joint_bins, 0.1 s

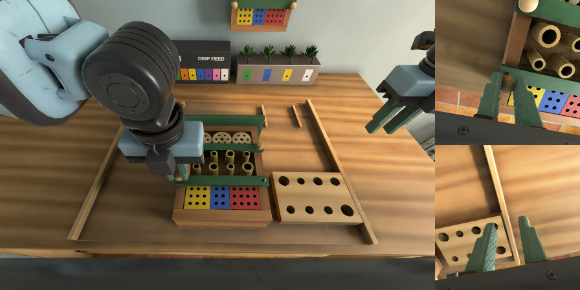R joints 152 65 -110 114 106 -93 47, 446 -341 165, 1 0 -100, -2 -100 0, 28. L joints 139 29 -97 126 106 -82 95, 360 77 128, 0 0 -100, -1 -100 0, 17. Torso joints 377. Base. Head 0 53. Camera 199 0 431, 60 0 -80, 0 -100 0

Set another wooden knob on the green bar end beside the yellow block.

128 128 128 128 128 128 128 65 127 128 127 128 127 128 128 0 128 128 128 128 128 128
